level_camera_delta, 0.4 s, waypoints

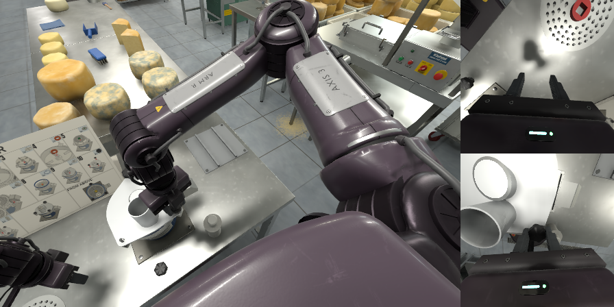R -151 523 224, 0 100 0, 67 0 75, 33. L -424 628 66, 0 100 0, -98 0 17, 52. Base. Camera 709, 0 79 61, 100 0 0

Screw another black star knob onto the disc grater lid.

R500502501500604500467 L500500500 B500500500
